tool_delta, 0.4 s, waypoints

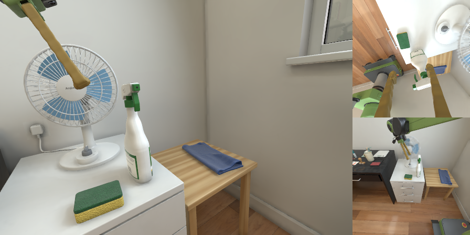R -194 -8 333, 35 91 20, -47 0 88, 85. Camera 422, -2 23 97, 100 6 0

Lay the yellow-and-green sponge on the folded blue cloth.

R592475632500497500500
